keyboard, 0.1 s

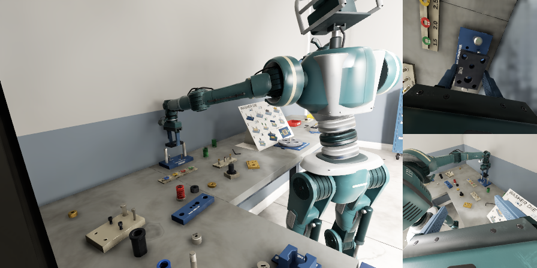R 523 -5 1221, -86 44 -26, -34 -11 93, 110. L -178 340 1201, 1 100 0, -69 0 72, 56. Base. Camera 461, -2 24 97, 100 8 0

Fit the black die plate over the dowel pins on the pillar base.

L> f9 s1 x10
